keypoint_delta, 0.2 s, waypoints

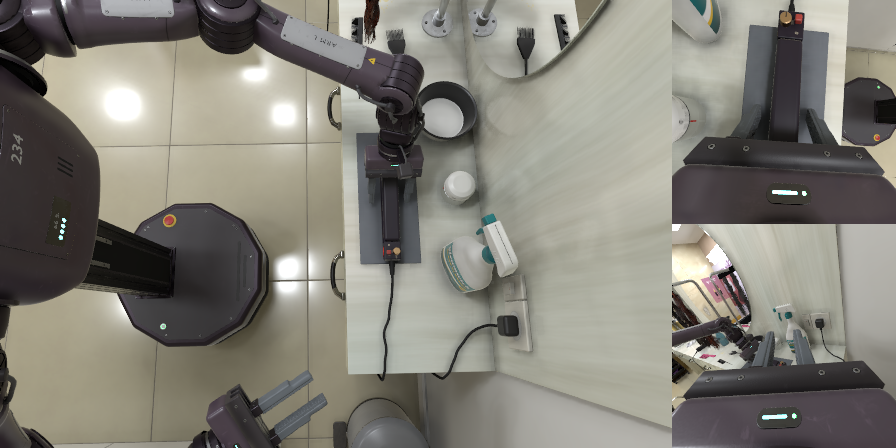R -31 603 -94, 84 7 54, 51 26 -82, 26. L 118 899 256, 1 86 -50, -100 0 -2, 65. Camera 925, 0 98 21, 100 0 0

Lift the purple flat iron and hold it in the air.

R499499500 L499499500
